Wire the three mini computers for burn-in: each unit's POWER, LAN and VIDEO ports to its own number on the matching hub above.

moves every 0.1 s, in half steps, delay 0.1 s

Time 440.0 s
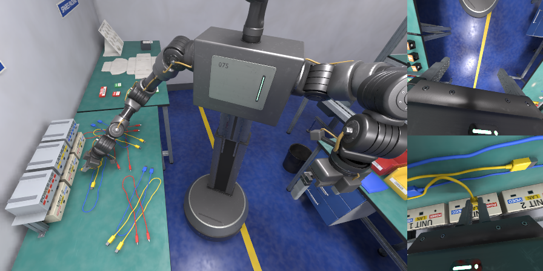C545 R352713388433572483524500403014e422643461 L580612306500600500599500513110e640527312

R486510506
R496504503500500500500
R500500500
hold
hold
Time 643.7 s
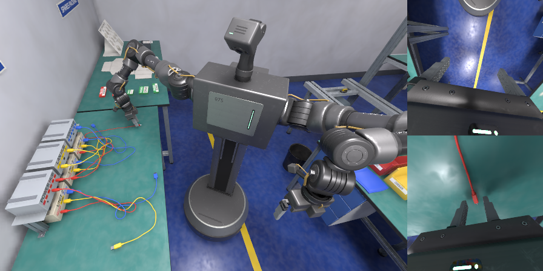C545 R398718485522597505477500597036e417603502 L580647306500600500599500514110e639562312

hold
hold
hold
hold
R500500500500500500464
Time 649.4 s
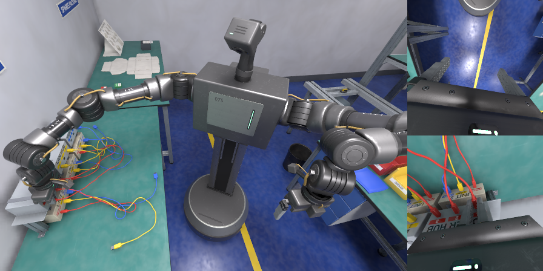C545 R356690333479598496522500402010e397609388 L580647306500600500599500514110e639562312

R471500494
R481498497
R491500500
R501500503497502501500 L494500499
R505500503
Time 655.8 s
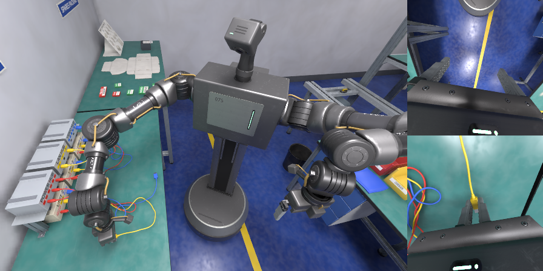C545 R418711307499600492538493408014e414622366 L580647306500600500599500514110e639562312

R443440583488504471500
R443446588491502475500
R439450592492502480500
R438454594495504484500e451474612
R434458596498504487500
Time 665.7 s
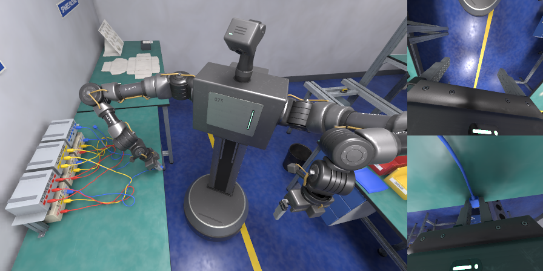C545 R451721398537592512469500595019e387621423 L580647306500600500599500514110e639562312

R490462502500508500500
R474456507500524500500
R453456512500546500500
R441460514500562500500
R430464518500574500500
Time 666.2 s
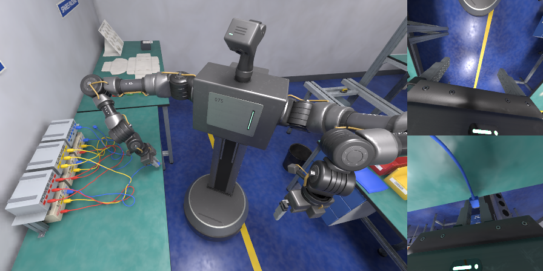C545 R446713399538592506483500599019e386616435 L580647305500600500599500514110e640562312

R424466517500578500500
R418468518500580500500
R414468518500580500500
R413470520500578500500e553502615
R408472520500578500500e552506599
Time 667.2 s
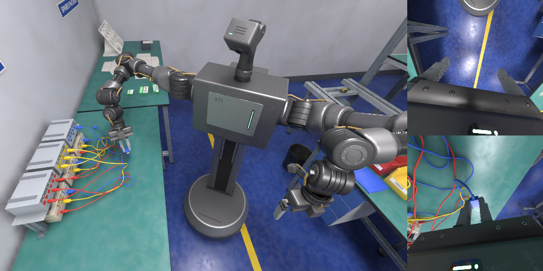C545 R405697410516592464591499541019e406614491 L580647306500600500599500514110e640562312

R405474527499578502500
R402472528500580500500
R402472528502580501500
R404474529502578501500e500504500
R406478530502578501500
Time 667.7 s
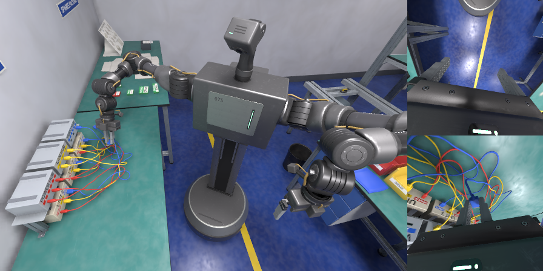C545 R381690416490592462597499474019e412614497 L580647306500600500599500514110e639562312

R407480531500578500500
R408482533500580500500
R410486534502580501500
R412492531502580501500e467494460
R416502531502572501500e468500458
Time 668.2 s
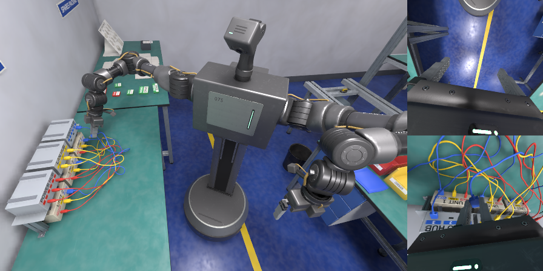C545 R356685425468592479554499416019e407613491 L580647306500600500599500514110e639562312

R424514528502556501500
R433520526502536501500
R442524521501518503500
R460518513
R480510508
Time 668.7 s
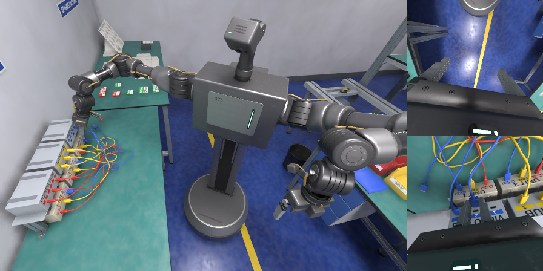C545 R340689431462592492521500402019e402612485 L580647306500600500599500514110e639562312

hold
hold
hold
hold
R491500495
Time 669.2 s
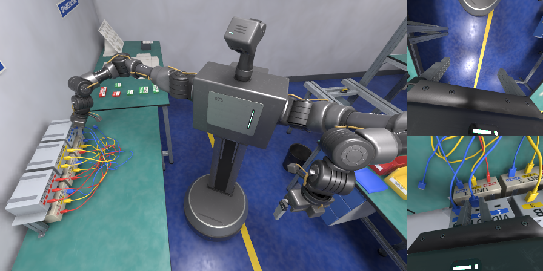C545 R338690432461592492521500402019e401612484 L580647306500600500599500514110e639562312

R483500493
R480500494
R482500495
R484498496
R482498495
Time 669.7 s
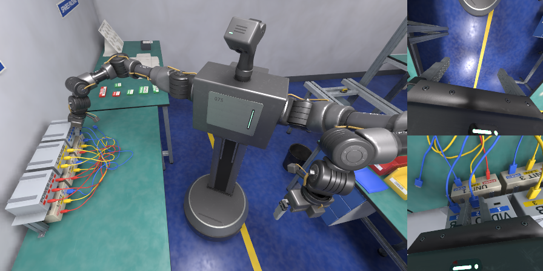C545 R334690431462592492521500402019e400612482 L580647306500600500599500514110e639562312

R476498494
R471498491499500506500
R472498492
R482498495
R492498498497500505500
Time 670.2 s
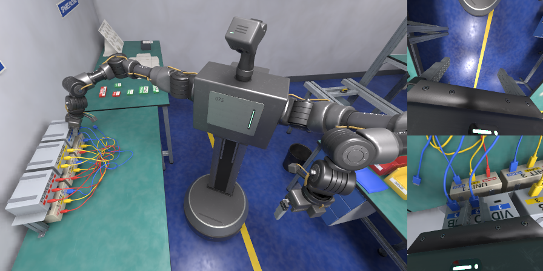C545 R332690431463592492522501402019e398612479 L581647306500600500599500514110e639562312

R502498501498500504500
R504498500499500502500
hold
hold
R504498500500500500517
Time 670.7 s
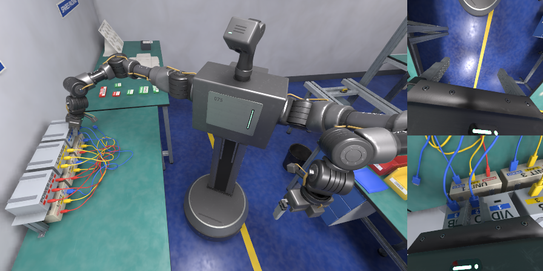C545 R332690431462592492521500402019e399612480 L580647306500600500599500514110e639562312

hold
hold
hold
R499498502
R503486499
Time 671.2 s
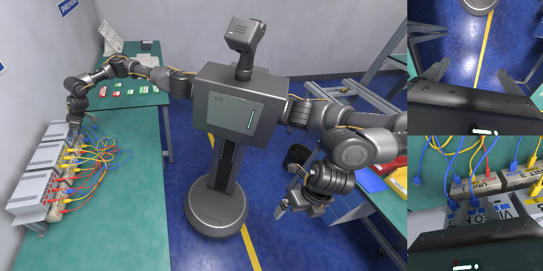C545 R333690431461592492521500402036e399612480 L580647306500600500599500514110e639562312

R507476499
R507478499
hold
hold
hold
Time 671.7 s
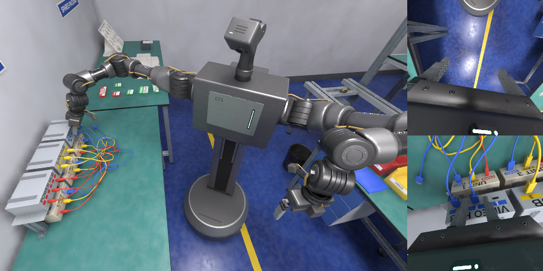C545 R334686431461592492521500402036e400611482 L580647306500600500599500514110e639562312

Re500506500
Re502516501
Re502522501
Re501526498
Re504528502
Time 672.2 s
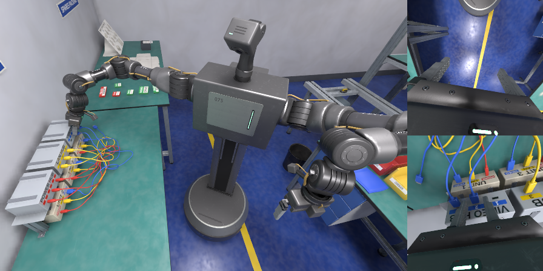C545 R334686431462592492521500402036e400615482 L580647306500600500599500514110e640562312

Re503528499
Re503528499
Re502528496
hold
hold
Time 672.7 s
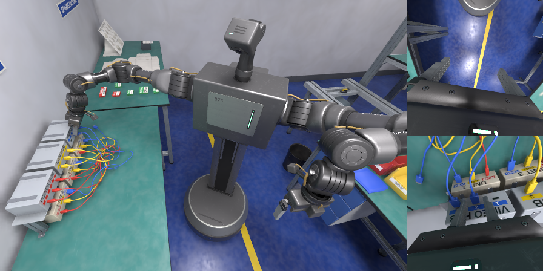C545 R334686431461592492521500402036e400621481 L580647306500600500599500514110e639562312

hold
hold
R525492526488510505500e532516546
R547484554476522512500e569524592
R543480578463538515500e595522617
R516478583457548514500e591524594
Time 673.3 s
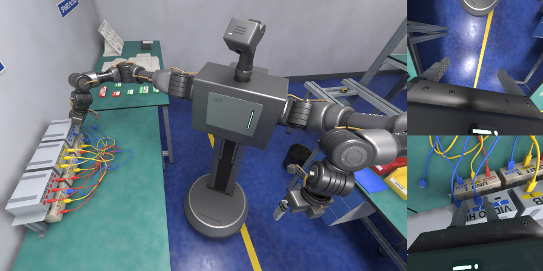C545 R339685437456589487512491401036e411625495 L580647305500600500599500514110e639562312

R490490585459552506500
R475510584469548495500
R466542584484544483500
R466570586497542471500
R468590587513542462500e431486437
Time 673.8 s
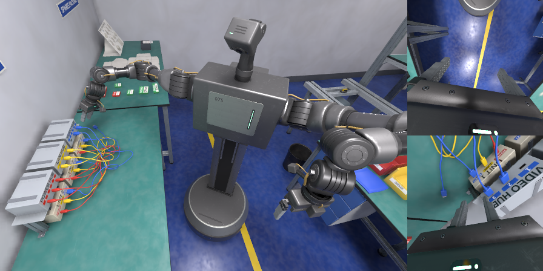C545 R336686456450585483476467409036e420629503 L580647306500600500599500514110e639562312

R471596582526542455500e409476406
R477580562527532462500e409478397
R482560547523524474500e432478410
R486548540516518481500
R491530531513512489500
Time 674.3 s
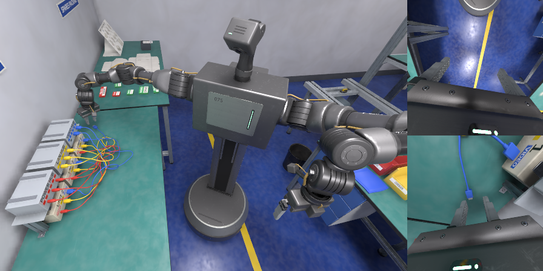C545 R330706473477597507443493418036e403624484 L580647306500600500599500514110e639562312

R493510517
hold
hold
R498502499
R499516502
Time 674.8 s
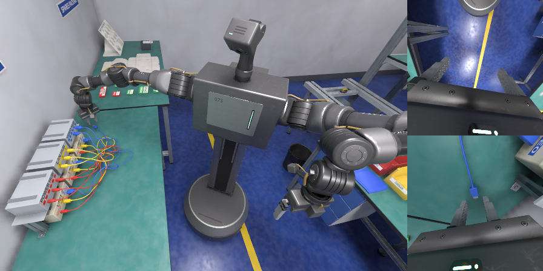C545 R329710477482597514438500421036e397623476 L580647306500600500599500514110e639562312

R498530504500502500500e501528489
R499538506e508556489
R501544503500502500500e510568485
R504544502e508558484
R503532499e506536488
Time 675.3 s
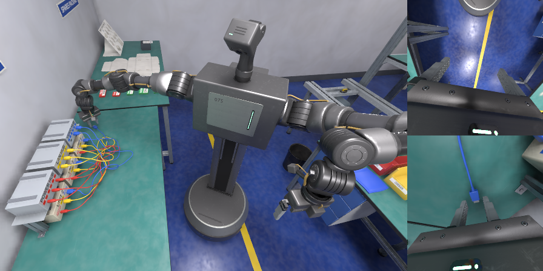C545 R328717478482597514437500422036e398631473 L580647306500600500599500514110e639562312

R501516498
hold
R502500501
hold
hold
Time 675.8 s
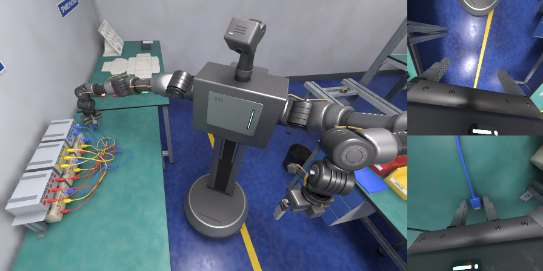C545 R329721478482597514438500422036e399636471 L580647306500600500599500514110e639562312

hold
R500500500500500500464
hold
R500498500
hold
hold
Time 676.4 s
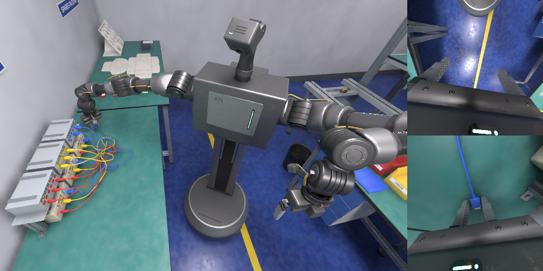C545 R329721478482597514438500422022e399636471 L580647306500600500599500514110e639562312

hold
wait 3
R500490500
R500476500
R513460493500496500500
R532452483500490500500
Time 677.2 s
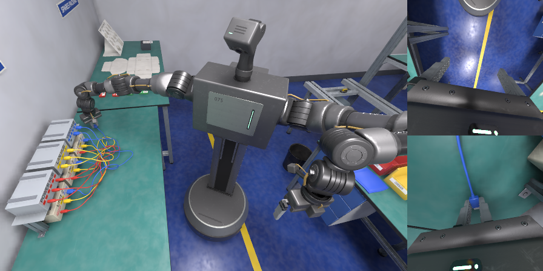C545 R328718478482597514438500422019e399635472 L580647306500600500599500514110e639562312

R548446477500486500500
R560434468500478500500e541482573
R573420455500466500500e537462571
R580414442501458498500e532438564
R581410431499456497500e521424547
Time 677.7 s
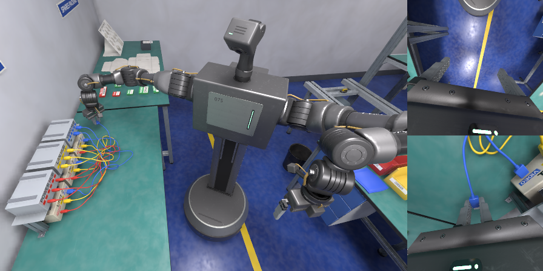C545 R342703470479597511454500411019e407630489 L580647306500600500599500514110e639562312

R566418421499456497500e506424523
R544428415499456497500e494428503
R524448411499456497500e480438483
R510470406499456497500e471450469
R498490404499456497500e466460457
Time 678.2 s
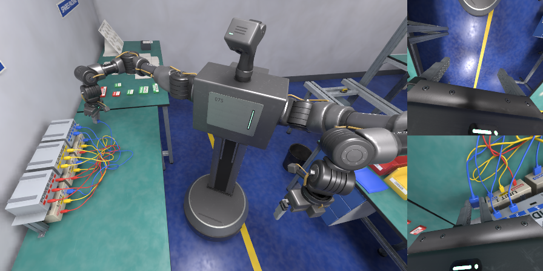C545 R353685451477597503489500401019e409613494 L580647306500600500599500514110e639562312

R491506405500456500500e464468448
R478514408500462500500e460476439
R469522412500470500500
R455524418498482499500
R438522425
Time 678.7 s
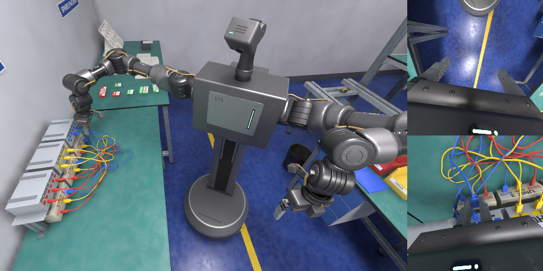C545 R349688428478598496520500402019e399606480 L580647306500600500599500514110e639562312

R448516448
R473506475
hold
hold
hold
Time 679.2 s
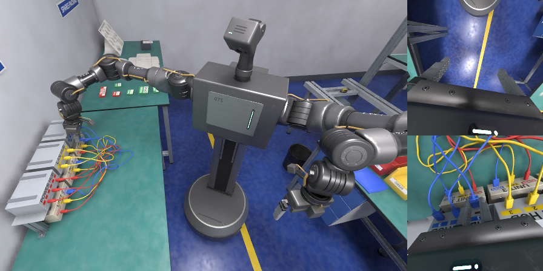C545 R341690420478598495522500402019e393608468 L580647306500600500599500514110e639562312

R500500500
hold
R498502499
hold
hold
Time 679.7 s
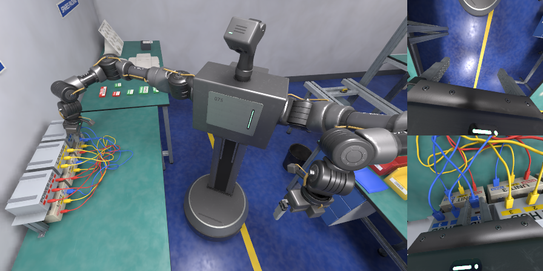C545 R340691420478598495522500402019e393608468 L580647306500600500599500514110e639562312

hold
hold
R490500497500500504500
R480500494499500506500
R479498493499500506500
R480498494
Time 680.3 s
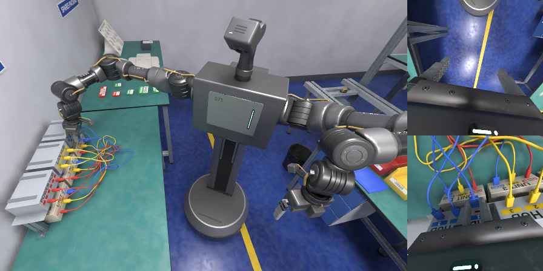C545 R339691419476597495522500402019e393608467 L580647306500600500599500514110e639562312

R482498495
R482500495
R476500494498500504500
R471500494498500508500
R472500492
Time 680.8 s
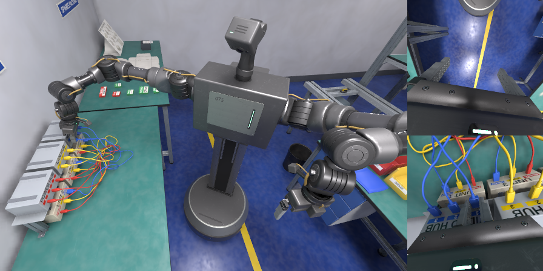C545 R336690419476597495522500402019e392609465 L581647306500600500599500514110e639562312

R480500494
R490500497498502504500
R500500500
R502500501499500502500
hold
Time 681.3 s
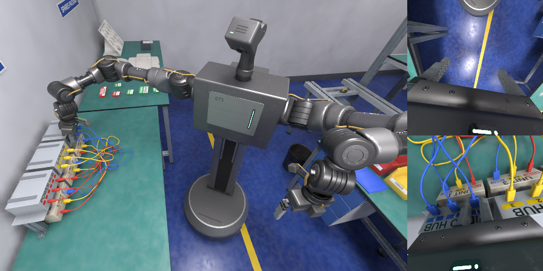C545 R335690418475597495521500402019e392609465 L580647306500600500599500514110e639562312

R503500499
hold
hold
R503500499498500499521
hold
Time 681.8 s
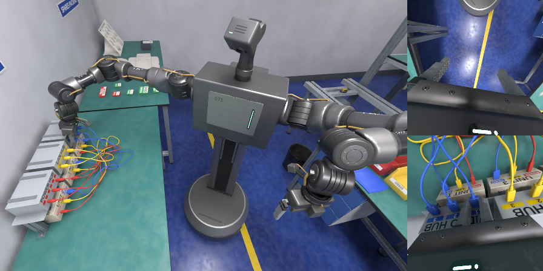C545 R335691418475597495522501402019e392609465 L580647306500600500599500514110e639562312

hold
hold
hold
R501500503
R503492504
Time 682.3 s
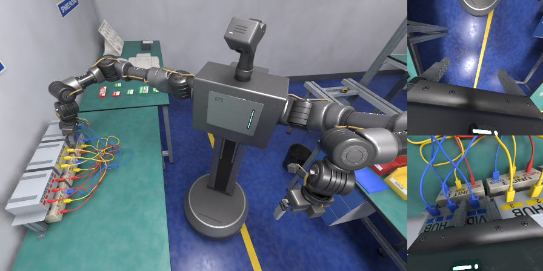C545 R335691418475597494522500402040e392609466 L580647306500600500599500514110e639562312

R505478503 L500500500
R518460496501500503500
R537446485498500508500
R556436475497500514500
R568430470494500520500
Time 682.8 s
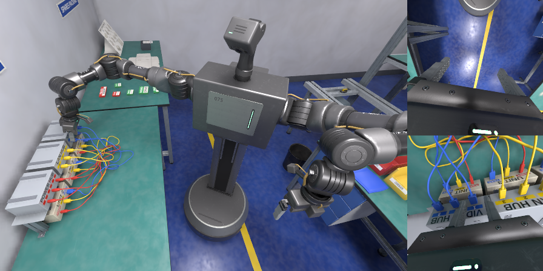C545 R342681416470595493522500402040e394607471 L580647306500600500599500514110e639562312

R566432469495500522500
R557442473497500519500
R547452475496500516500e503478504 Le499500502
R543456477497500514500e503462499
R544458480498500512500e502446492
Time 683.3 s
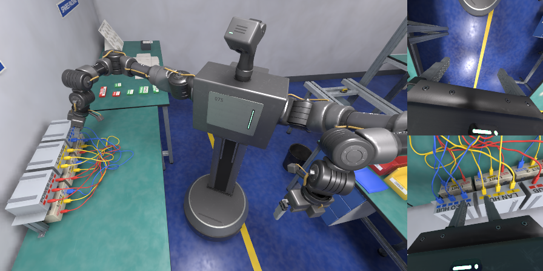C545 R354668410456589490522500402040e396605475 L580647306500600500599500514110e639562312

R545458478497500510500e501444489
R531472484e500460487
R514488491499500502500
hold
hold
